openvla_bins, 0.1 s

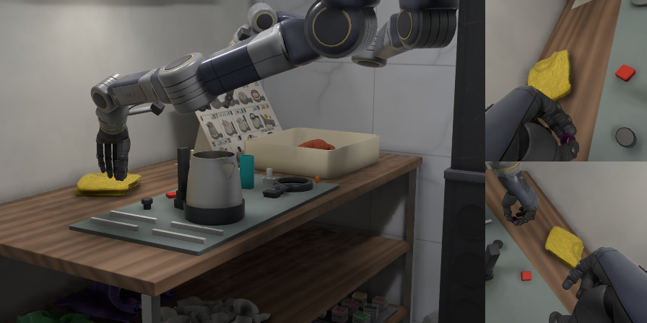R -65 -148 1784, 1 98 19, -98 -3 18, 19, tips 15 23 125, 15 71 125, 6 44 74, -10 40 66, -21 39 59. L -289 30 1699, 0 98 20, 17 20 -96, 7, tips 16 -36 123, 21 -56 124, 3 -60 125, -12 -53 121, -27 -55 109. Base. Camera 456, -1 -98 -20

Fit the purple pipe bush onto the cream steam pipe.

128 128 128 128 128 128 51 128 128 128 128 128 128 128 128 128 128 128 128 128 128 128 130 120 126 128 142 131 0 128 128 128 128 128 128 128 128 128 128 128 128 128 128 128 128 128 128
